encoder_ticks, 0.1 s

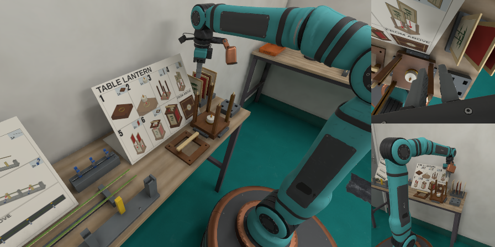R joints 5 -4 102 0 82 136, 611 -50 985, 0 0 -100, 63 -78 0, 19. Base. Camera 82 524 1372, 54 -53 -66, -66 -75 6
2108,1999,3205,2050,2986,3591,19,0,0,2048

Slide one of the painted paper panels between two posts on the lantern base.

2138,2034,3177,2050,2979,3836,19,0,0,2048
